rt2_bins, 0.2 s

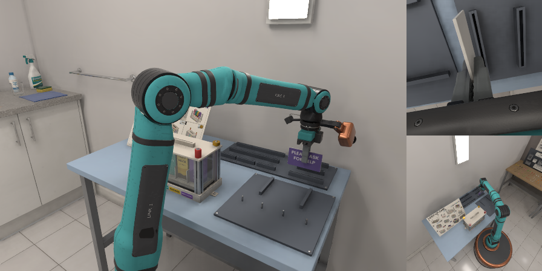R 583 -404 917, 0 0 -100, 98 -20 0, 2. Base. Camera -402 -427 1377, 85 37 -37, 40 -92 -1

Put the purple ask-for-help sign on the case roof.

0 115 158 156 128 128 128 254 128 128 128
